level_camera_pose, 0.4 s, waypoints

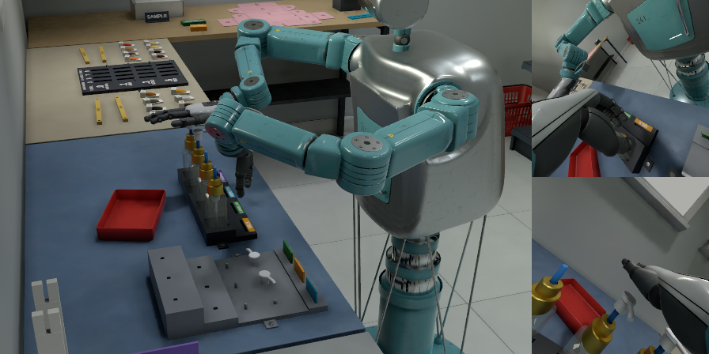R -204 683 1607, -49 84 -22, -82 -53 -20, 30, tips 56 104 75, 26 143 97, 4 153 102. L -53 695 1400, -2 100 1, -12 1 -99, 31, tips 15 -24 124, 24 -69 125, 6 -69 125. Base. Camera 839, 0 43 90, 100 0 0
R449671652451584478418447480030t500500500i500500500m500500500 L487674600498600501488501401031t500500500i500500500m500500500 B500500500

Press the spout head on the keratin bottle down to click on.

R451678646451584478418447480030t501500500 L493684578500600500463500407031
